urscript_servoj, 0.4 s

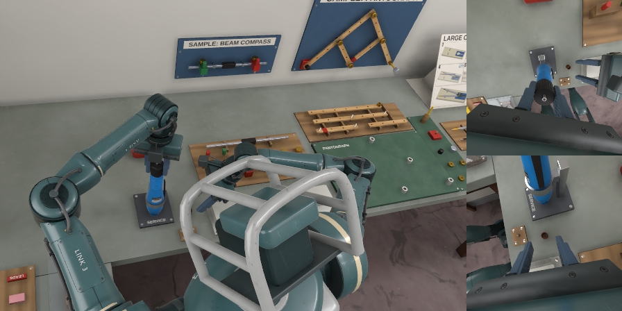R joints 68 59 -77 117 -94 61 -18, 425 -143 64, 15 48 -87, 96 -30 0, 46. L joints 103 6 -89 75 -79 96 32, 477 -29 207, 0 0 -100, -61 -79 0, 33. Torso joints 317. Base. Camera -164 316 1112, 49 -45 -74, -52 -84 17
servoj([1.1831, 1.0305, -1.3422, 2.0500, -1.6358, 1.0632, -0.3147]) # right
rq_move(149) # right
servoj([1.7934, 0.1119, -1.5485, 1.3096, -1.3721, 1.6671, 0.5564]) # left
rq_move(179) # left
set_torso([0.317])
set_base([0.000, 0.000, 0.0000])

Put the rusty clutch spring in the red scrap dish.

servoj([1.1828, 1.0318, -1.3420, 2.0511, -1.6357, 1.0626, -0.3150]) # right
servoj([1.7652, 0.1041, -1.5077, 1.3052, -1.4108, 1.7045, -0.2782]) # left
rq_move(255) # left
